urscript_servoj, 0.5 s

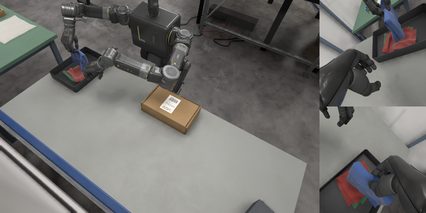R joints 84 72 -49 118 89 -93 33, 412 -302 1034, -18 3 -98, 96 23 -17, 0, tips 14 43 122, 18 58 126, 4 58 125, -13 52 122, -28 53 110. L joints 96 20 -76 91 91 -61 -1, 492 -81 1003, 3 -10 -99, -30 95 -10, 30, tips 15 -24 124, 21 -69 125, 4 -70 126, -12 -70 121, -27 -72 109. Torso joints 232. Base. Camera 1019 671 1883, -51 -31 -80, -55 83 3
servoj([1.4695, 1.2482, -0.8556, 2.0595, 1.5556, -1.6265, 0.5761]) # right
rq_move(255) # right
set_thumb([0.014, 0.043, 0.122]) # right
set_index([0.018, 0.058, 0.126]) # right
set_middle([0.004, 0.058, 0.125]) # right
set_ring([-0.013, 0.052, 0.122]) # right
set_little([-0.028, 0.053, 0.110]) # right
servoj([1.6696, 0.3426, -1.3223, 1.5818, 1.5954, -1.0691, -0.0223]) # left
rq_move(174) # left
set_thumb([0.015, -0.024, 0.124]) # left
set_index([0.021, -0.069, 0.125]) # left
set_middle([0.004, -0.070, 0.126]) # left
set_ring([-0.012, -0.070, 0.121]) # left
set_little([-0.027, -0.072, 0.109]) # left
set_torso([0.232])
set_base([0.000, 0.000, 0.0000])

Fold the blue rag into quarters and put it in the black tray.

servoj([1.4205, 1.2656, -0.8655, 2.0594, 1.6263, -1.6238, 0.5388]) # right
set_thumb([0.019, 0.068, 0.110]) # right
set_index([0.020, 0.040, 0.118]) # right
set_middle([0.004, 0.050, 0.121]) # right
set_ring([-0.013, 0.052, 0.121]) # right
set_little([-0.028, 0.054, 0.110]) # right
servoj([1.6692, 0.3424, -1.3224, 1.5809, 1.5955, -1.0690, -0.0231]) # left
rq_move(175) # left
set_index([0.021, -0.069, 0.126]) # left
set_ring([-0.012, -0.069, 0.121]) # left
set_little([-0.028, -0.072, 0.109]) # left
